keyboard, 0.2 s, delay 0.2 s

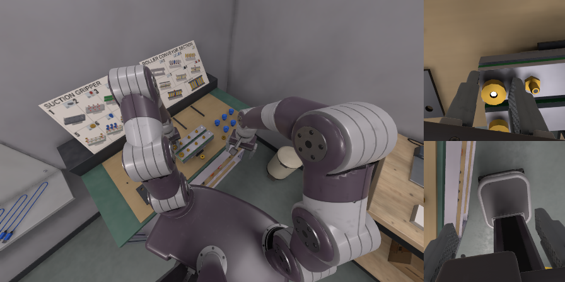R 124 567 318, 0 100 0, 92 0 -38, 94. L -209 666 406, 0 100 -1, 87 1 49, 36. Base. Camera 1629, 0 83 55, 100 0 0

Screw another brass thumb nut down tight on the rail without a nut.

L> a1 s2 q25
